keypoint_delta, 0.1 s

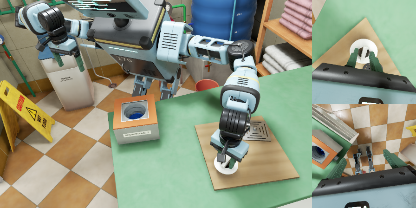R -419 519 836, 0 100 0, -90 0 44, 110. L 177 725 455, 0 100 -1, -72 1 69, 34. Base. Camera 784, -7 68 73, 100 10 0

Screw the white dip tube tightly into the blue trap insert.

L500500500525499477476500523
